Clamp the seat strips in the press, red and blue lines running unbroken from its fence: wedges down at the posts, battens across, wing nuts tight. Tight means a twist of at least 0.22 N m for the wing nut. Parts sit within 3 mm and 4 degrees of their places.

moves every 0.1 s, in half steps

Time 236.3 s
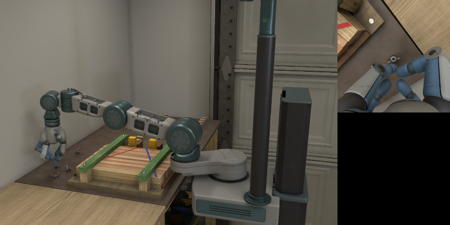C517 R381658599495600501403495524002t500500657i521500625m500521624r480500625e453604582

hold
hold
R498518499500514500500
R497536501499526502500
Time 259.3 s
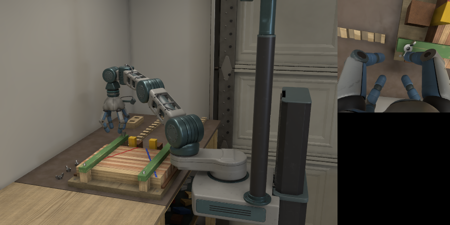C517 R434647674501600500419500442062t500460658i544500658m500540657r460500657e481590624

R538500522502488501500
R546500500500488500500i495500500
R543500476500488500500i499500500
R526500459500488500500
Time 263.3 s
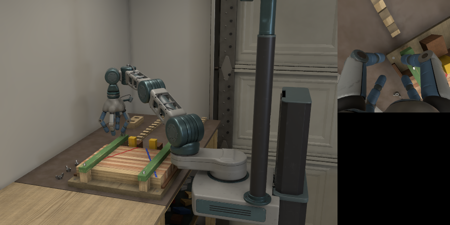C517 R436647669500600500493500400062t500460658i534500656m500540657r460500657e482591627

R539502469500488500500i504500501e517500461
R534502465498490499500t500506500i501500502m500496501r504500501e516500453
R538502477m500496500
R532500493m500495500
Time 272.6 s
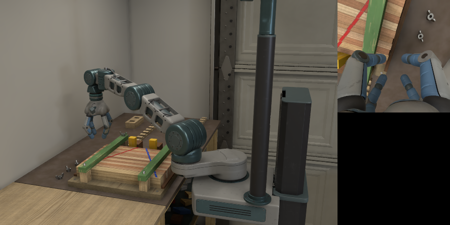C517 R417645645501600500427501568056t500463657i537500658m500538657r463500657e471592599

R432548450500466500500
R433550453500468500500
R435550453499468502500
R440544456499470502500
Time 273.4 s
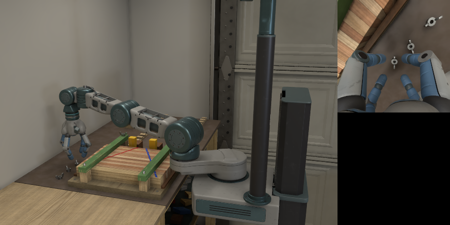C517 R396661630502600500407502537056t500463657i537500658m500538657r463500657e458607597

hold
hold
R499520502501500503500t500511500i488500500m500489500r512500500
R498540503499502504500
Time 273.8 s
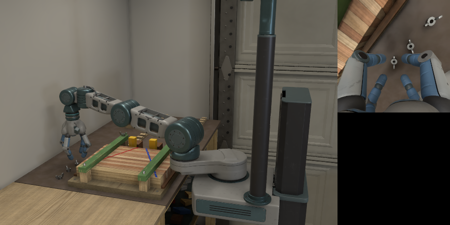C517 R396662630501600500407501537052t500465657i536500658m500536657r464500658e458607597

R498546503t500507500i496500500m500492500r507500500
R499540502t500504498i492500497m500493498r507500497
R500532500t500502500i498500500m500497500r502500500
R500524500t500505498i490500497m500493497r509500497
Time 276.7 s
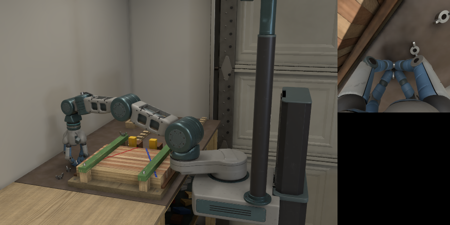C517 R395672630499600500407500537013t500484656i516500654m500516657r484500654e459599596

R503476502e507474505
R507452497
R512432494
R521418483500494500500
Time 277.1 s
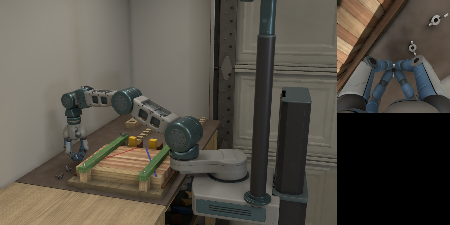C517 R397664630499600500407499538013t500484656i516500654m500516657r484500654e460593595

R537414472500488500500
R551416458500482500500
R559420451501480498500
R566440444501480498500
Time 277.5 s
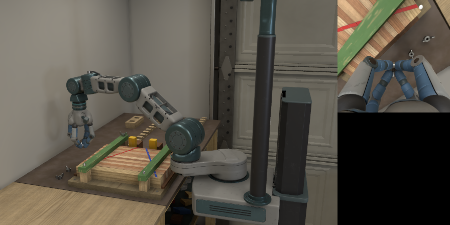C517 R406646622499600500404499527013t500484656i515500654m500516657r484500654e470577586

R576464436499478497500
R582482431499478497500
R584488429499478497500
R583492426499478497500e573458427
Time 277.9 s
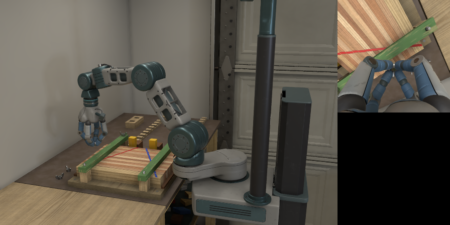C517 R422641608499600500401499511013t500484656i515500654m500516657r484500654e484564571

R583492426499478497500e573464427
R583492426499478497500e575466430
R584494429500478500500t500513493i488500494m500478487e577468434
R584498429498480499500
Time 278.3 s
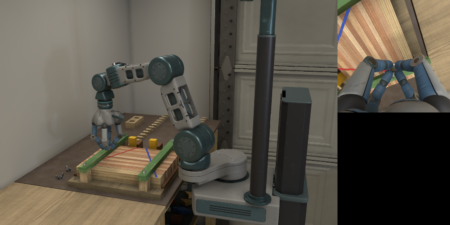C517 R440639592499600500400499495013t500484656i516500654m500516657r484500654e501557556

R585498427499482497500
R582500428499484497500
R584502429499484497500
R584502429501484498500
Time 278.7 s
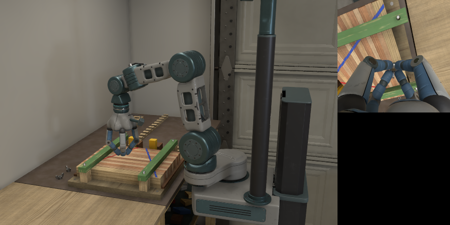C517 R457639577499600500402499483013t500484656i516500654m500516657r484500654e518552543

R581502429501484498500
R569508439499486497500
R555516453499490497500
R540524467
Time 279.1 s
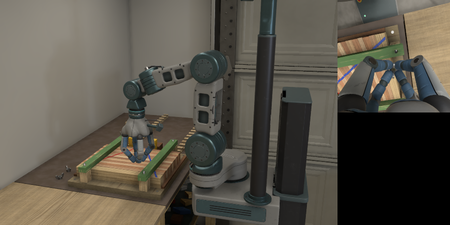C517 R472641564499600500404499473013t500484656i516500654m500516657r484500654e533552533

R531526473
R520520482
hold
hold
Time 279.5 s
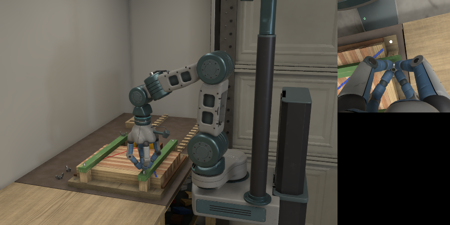C517 R477645560500600500404500473013t500484656i516500654m500516657r484500654e537552531

hold
R500508500
R500514500498500499500
R500516500
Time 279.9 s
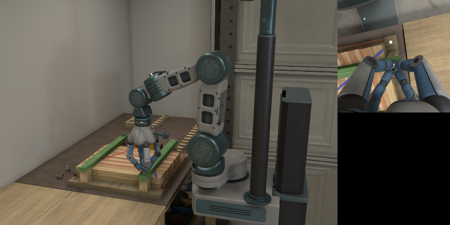C517 R477646560500600500404500473013t500484656i516500654m500516657r484500654e536552532

R500514500
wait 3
Rt500506497i494500497m500488494r507500497
Rt500499500i501500500m500499500r501500500
Rt500498500i502500500m500502500r498500500
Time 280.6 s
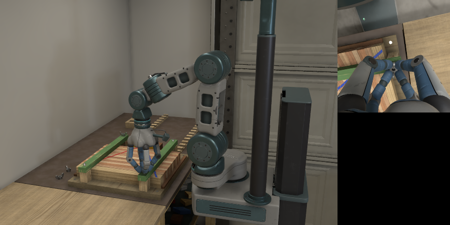C517 R476648560500600500404500473016t500483657i517500655m500517657r483500654e535552532

Rt500496500i504500500m500504500r496500500
Rt500488500i512500501m500512500r488500501
R500502500t500478500i523500502m500525499r473500502
Ri519500502m500520500r477500502
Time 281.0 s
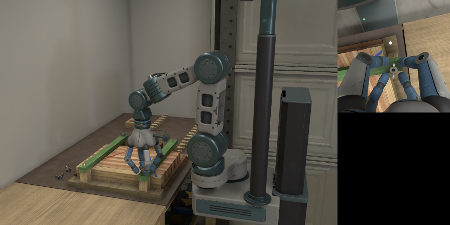C517 R477649560500600499404500473047t500467657i531500656m500533657r466500656e535552532

Rt500488501i513500502m500512500r488500502
hold
hold
R508496503
R521488508i501500500
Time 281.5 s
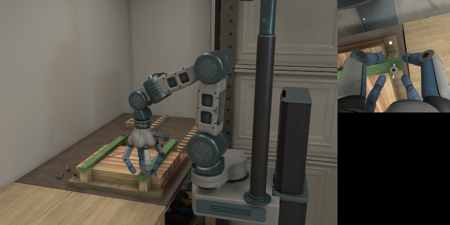C517 R477649560500600499404500473062t500459658i540500657m500540657r459500657e536552532

R530486521500496500500
R521492539500492500500
R521498544500490500500
R531500536500490500500
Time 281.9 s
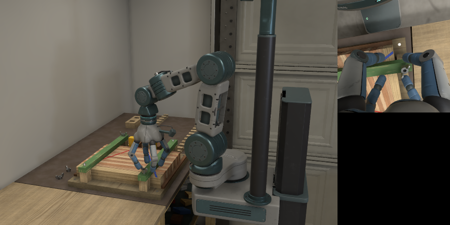C517 R482646565500600499405500469063t500459658i540500657m500542657r460500657e537552530

R541500514500488500500
R543500491501488498500
R531500473501488498500m500495499e535498481
R518502454499486497500m500493499e533496491
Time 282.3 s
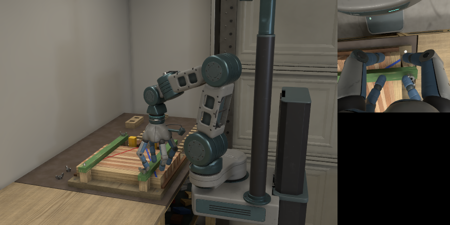C517 R489646567500600499408500462065t500459658i540500657m500543658r460500657e542553526

R495502455500486500500e518496505
R467502467500488500500m500499500
R453502487500488500500m500503501
R450500509500486500500m500505501
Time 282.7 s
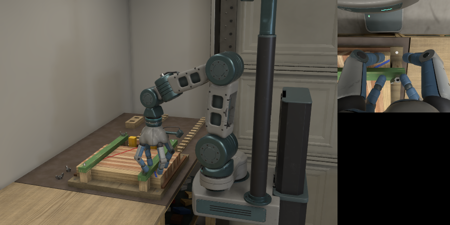C517 R485647560500600500412500453056t500459658i540500657m500534656r460500657e543552528

R459500530500486500500m500507502
R477500547500488500500m500508502
R499500550500490500500m500507501
R522500545500490500500
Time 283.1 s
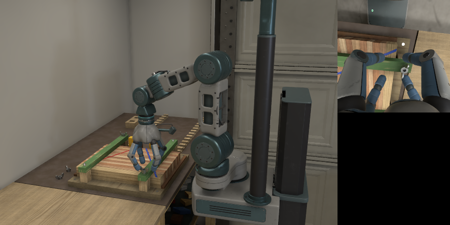C517 R480647567500600499417500444065t500459658i540500657m500544658r460500657e535552532

R539500525500490500500
R544500504502490501500m500497500
R540502481500488500500m500494499
R529502459499486497500m500491499
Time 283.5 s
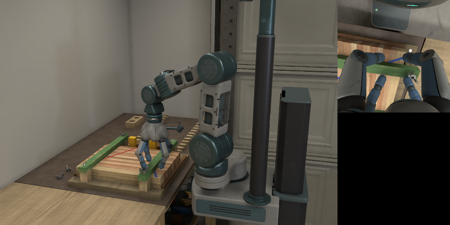C517 R487647570499600500421499439066t500459658i540500657m500545658r460500657e539552529

R505502450499486497500
R478502455500486500500m500497500
R459502474500486500500
R450502495500486500500m500504501
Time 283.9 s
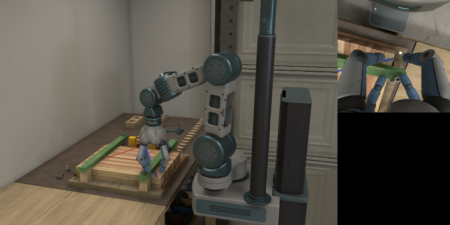C517 R485647562500600500427500431056t500459658i540500657m500534656r460500657e541552528

R455502520500488500500m500506501
R464500541500488500500m500507501
R487500550500488500500m500507501
R510500548500490500500
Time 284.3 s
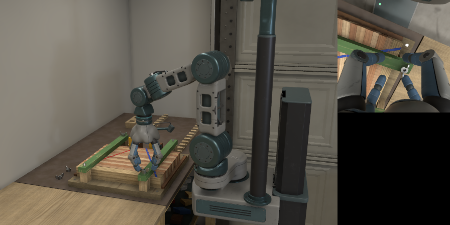C517 R478647568501600500434500425065t500459658i540500657m500543658r460500657e533552533

R530500533499490502500
R543500515500488500500m500497500
R542500492500488500500m500494499
R537502467499488497500m500492499
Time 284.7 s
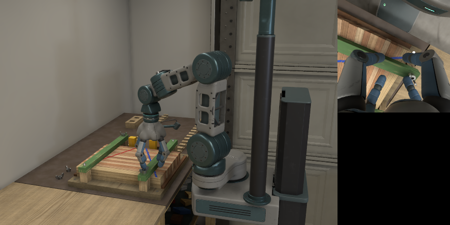C517 R485647573500600499440499420066t500459658i540500657m500544658r460500657e536552531

R516500455501486498500m500495499
R491502453501486498500
R467504463500486500500
R452502481500486500500m500504501
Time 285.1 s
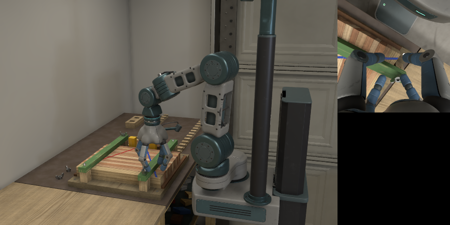C517 R485647565500600500446500416057t500459658i540500657m500535656r460500657e539552529

R449500506500488500500m500506502
R457500531500488500500m500507502
R476500544499488502500m500506501
R497500549499490502500
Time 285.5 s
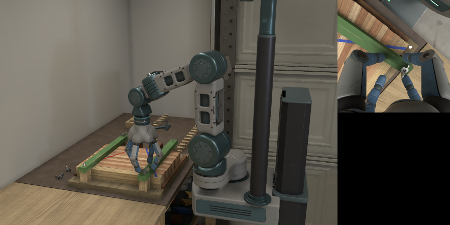C517 R476647568501600500456500410065t500459658i540500657m500543658r460500657e531552534

R520500541500490500500
R536500525500490500500m500497500
R542500502500488500500m500494499
R545502478499488497500m500492499
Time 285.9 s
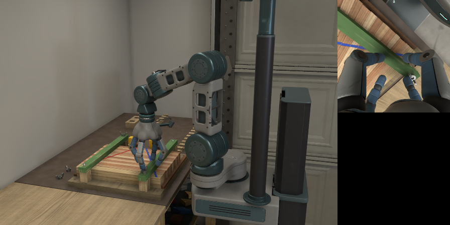C517 R479647575499600500462500408068t500459658i540500657m500546658r460500657e532552533

R527502461501486498500m500495499
R504502452500486500500m500498500
R478502458500486500500
R460502470500486500500m500504501
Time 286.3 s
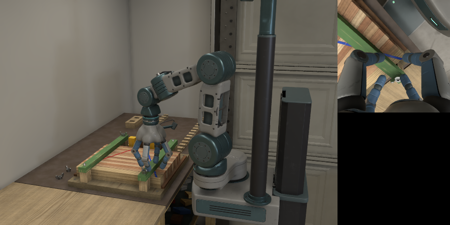C517 R483647566500600500472500404056t500459658i540500657m500534656r460500657e537552530

R457502475500490500500t500506499i495500500m500500501r505500500
R469502471500496500500t500506500
R487500474r505500500
R499500484t500502499i497500499m500497499r504500499
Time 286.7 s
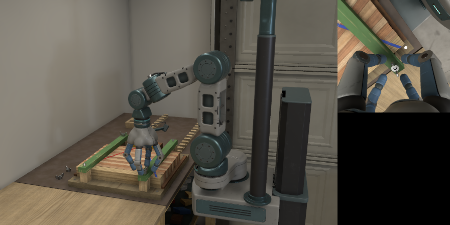C517 R476648560500600500476500403051t500465658i536500657m500535657r464500657e535552532

R501500496t500507498i489500497m500489497r511500497
Rt500501500i499500500m500500501r501500500
Rt500510501i491500501m500492501r509500501
Rt500509501i492500502m500492502r508500502
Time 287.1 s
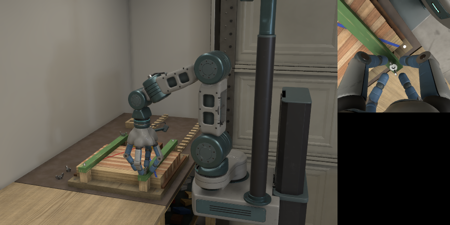C517 R476648560500600500476500403042t500469657i531500657m500530657r469500657e535552532

Rt500511500i490500501m500489501r510500501
Rt500501500i495500500m500495500r505500500
Rt500503498i496500497m500496497r504500497
Rt500504497i494500496m500494495r506500496
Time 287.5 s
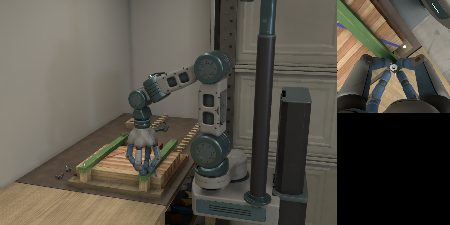C517 R476648560500600500476500403027t500476658i522500657m500523658r479500657e535552532

Ri495500496r505500496
Rt500507498i494500498m500492497r507500498
hold
hold
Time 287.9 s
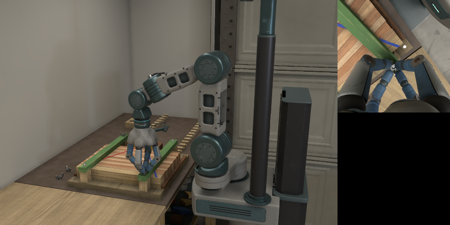C517 R476648560500600500476500403016t500482655i516500654m500517654r486500654e535552532

Rt500503499
R500500500500518500500t500503499i498500499m500496498r501500499
R500500500500552500500
R500498500500578500500t500505498i496500498m500494497r504500498
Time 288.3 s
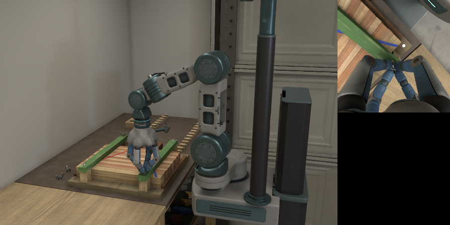C517 R476648560500600500460500408014t500483655i514500653m500516654r487500653e535552532

R500498500500586500500t500506498i495500498m500492497r506500498
R500500500500586500500t500507497i493500497m500490495r507500496
R500500500500586500500t500507497i493500497m500489495r508500496
R500500500500586500500t500507496i493500496m500487493r509500495
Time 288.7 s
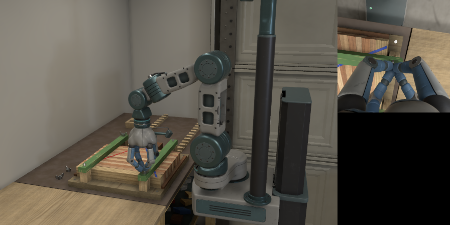C517 R476648560500600500414500449009t500486655i509500651m500514654r490500652e535552532

R500500500500586500500t500508496i493500496m500486493r509500495
R500500500500586500500t500509495i491500495m500485492r510500494
R500500500499586502500r510500495
R500500500499586502500t500508496m500486492
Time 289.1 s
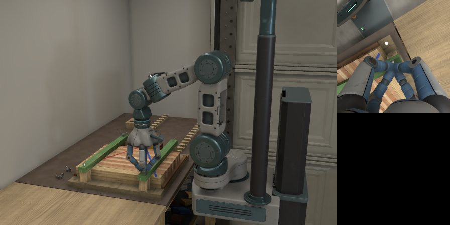C517 R476648560500600500400500509007t500487654i509500651m500513654r491500652e535552532

R500500500498586499500
R498500499498586499500
R499500497500586500500
R499500497500586500500
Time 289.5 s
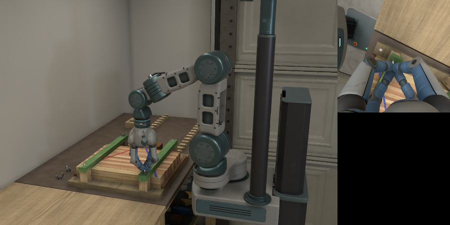C517 R476648560500600500420500560006t500487654i509500652m500513654r491500652e535552532

R498500499500586500500
R498500499500586500500
R498500499499586502500
R498500499499586502500
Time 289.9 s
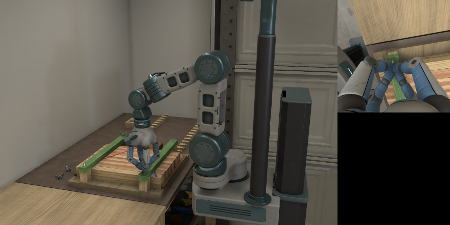C517 R476648560500600500478500597006t500487654i508500651m500513654r492500652e535552532

R498500499502588501500
R498502499502576501500
R498502499500554500500
R500500500500482500500
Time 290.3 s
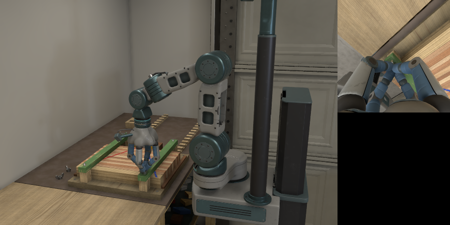C517 R476647560500600500528500596008t500487654i508500651m500514654r492500652e536552532

hold
hold
Rt500508496m500485492r510500494
hold
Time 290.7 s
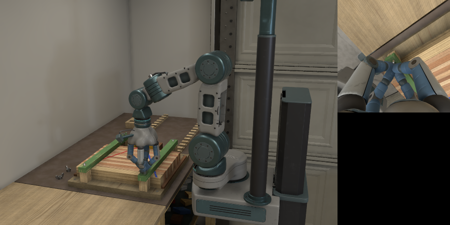C517 R476647560500600500512500599006t500488654i508500651m500513654r492500652e536552532

R499502502500498500500t500507497i493500496m500487493r508500495
R499502502500490500500t500498500i504500501m500498498r497500500
R499492502500486500500t500485502i518500505m500513502r482500504
R497470501t500479503i525500506m500521503r475500505
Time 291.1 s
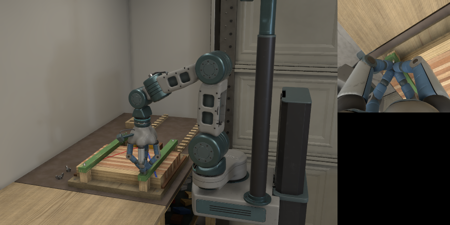C517 R476646560500600500506500600019t500480655i516500653m500518655r484500654e536552532

R487456505500490500500i522500506r478500505
R463460515500474500500i513500503m500512502
R435476528500456500500t500493500i510500501m500509501r491500501
R412492536498444499500
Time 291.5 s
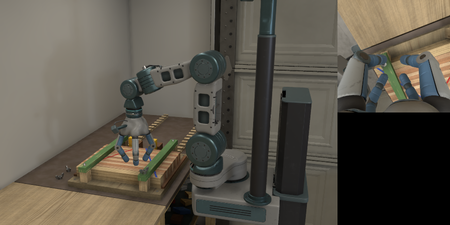C517 R467639564500600500484499599051t500464657i535500658m500535657r465500657e532552534

R399500540498436499500t500497500
R395504542500432500500
R398502541502432501500
R398502541501434503500
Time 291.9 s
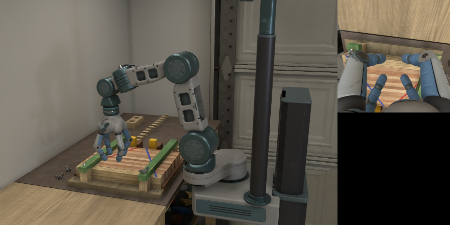C517 R445639573501600501439500579056t500463657i538500658m500538658r463500658e511554545

R398502541499434502500
R397504543499432502500e409530546
R398502541499432502500
R398502538501434503500
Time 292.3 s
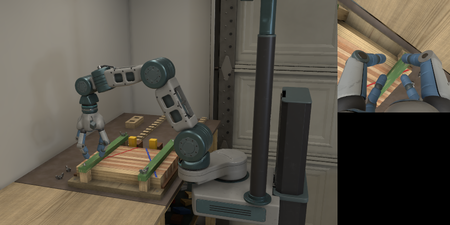C517 R426640580501600500411501546056t500463657i538500658m500538658r463500658e492560555

R397506543501434503500
R398512541501432503500
R402522539499440502500
R413540534500462500500
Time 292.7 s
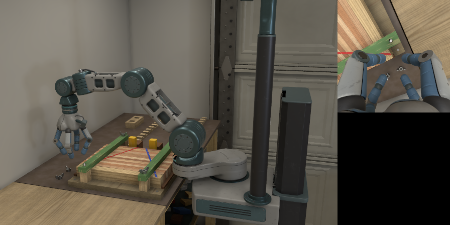C517 R403643590501600500400501497056t500463657i538500658m500538658r463500658e473570567

R424556532502480501500
R430566527501490503500
R438566525501494503500
R449560521501494503500
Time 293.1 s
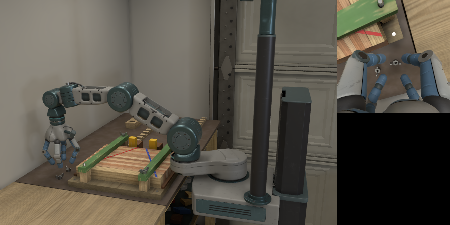C517 R389657596501600500401501489056t500463657i538500658m500538658r463500658e459585576

R464542514
R481518506
R495504504
R500500500499500502500
